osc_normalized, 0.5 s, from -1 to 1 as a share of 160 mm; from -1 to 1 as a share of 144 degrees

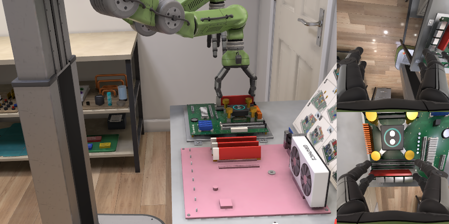R 491 126 74, 2 -21 -98, -100 -8 -1, 96, tips 18 -56 147, 18 56 147, -18 57 145, -18 -55 146. L 433 356 169, 0 0 -100, 13 -99 0, 126, tips 18 74 147, 18 -74 147, -18 -74 147, -18 74 147. Base. Camera 368 -1186 588, -8 91 -41, 100 7 -4

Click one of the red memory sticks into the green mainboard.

[0.032, 0.047, 0.171, 0.000, 0.000, 0.000, -0.52, 0.000, 0.000, 0.000, 0.000, 0.000, 0.000, 0.000, -0.004, 0.007, 0.000, -0.015, 0.011, 0.006, 0.001, -0.003, 0.000, 0.000, 0.000, -1.00, 0.000, 0.000, 0.000, 0.000, 0.000, 0.000, 0.000, 0.000, 0.000, 0.000, 0.000, 0.000, 0.000, 0.000, 0.000]
